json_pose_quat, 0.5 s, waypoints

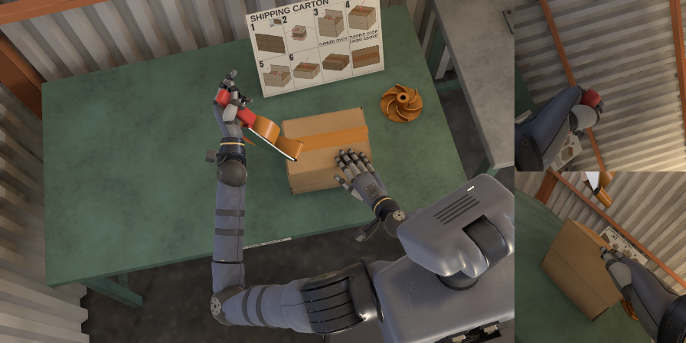R 433 34 127, 47 10 -88, 85 20 48, 30, tips 56 104 74, 27 144 97, 4 153 102, -18 145 98, -40 123 86. L 633 258 515, 49 -77 41, -86 -50 9, 0, tips 22 -75 102, 21 -81 128, 7 -34 72, -9 -27 68, -22 -27 93. Base. Camera -91 281 1674, 39 1 -92, -27 -95 -12
{"right": {"position": [0.433, 0.034, 0.127], "rotation": [0.158, 0.603, 0.758, 0.194], "gripper": 0.030, "thumb": [0.056, 0.104, 0.074], "index": [0.027, 0.144, 0.097], "middle": [0.004, 0.153, 0.102], "ring": [-0.018, 0.145, 0.098], "little": [-0.040, 0.123, 0.086]}, "left": {"position": [0.633, 0.258, 0.515], "rotation": [0.440, 0.488, -0.239, 0.715], "gripper": 0.000, "thumb": [0.022, -0.075, 0.102], "index": [0.021, -0.081, 0.128], "middle": [0.007, -0.034, 0.072], "ring": [-0.009, -0.027, 0.068], "little": [-0.022, -0.027, 0.093]}, "base": [0.000, 0.000, 0.000]}

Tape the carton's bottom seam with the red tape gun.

{"right": {"position": [0.431, 0.032, 0.116], "rotation": [0.140, 0.607, 0.762, 0.176], "gripper": 0.015, "thumb": [0.055, 0.104, 0.074], "index": [0.026, 0.138, 0.102], "middle": [0.004, 0.148, 0.108], "ring": [-0.016, 0.138, 0.105], "little": [-0.039, 0.122, 0.087]}, "left": {"position": [0.616, 0.141, 0.537], "rotation": [0.395, 0.503, -0.330, 0.694], "thumb": [0.023, -0.092, 0.084], "index": [0.022, -0.064, 0.126], "middle": [0.007, -0.034, 0.070], "ring": [-0.009, -0.027, 0.062], "little": [-0.021, -0.024, 0.091]}}
